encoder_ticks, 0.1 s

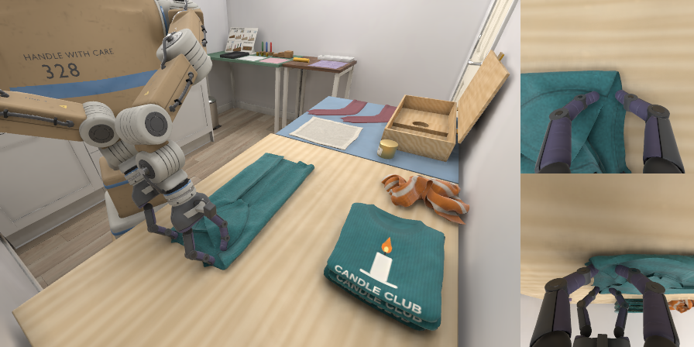R joints 77 -9 -114 82 -49 -41 60, 412 56 16, 50 25 -83, -41 91 4, 23, tips 0 -20 145, 0 20 145. L joints 82 -15 -122 41 -63 -10 -94, 528 103 16, 38 20 -90, 40 -92 -4, 23, tips 0 20 145, 0 -20 145. Torso joints 523. Base. Camera 872 7 468, -70 44 -57, 54 84 -1
2929,1944,755,2984,1491,1584,2736,23,0,-20,145,0,20,145,2978,1872,658,2512,1327,1936,973,23,0,20,145,0,-20,145,523,0,0,2048

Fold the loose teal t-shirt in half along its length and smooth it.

2924,1938,755,2976,1491,1584,2736,0,0,5,133,0,-16,126,2980,1884,662,2534,1327,1928,980,0,0,-5,133,0,15,126,523,0,0,2048
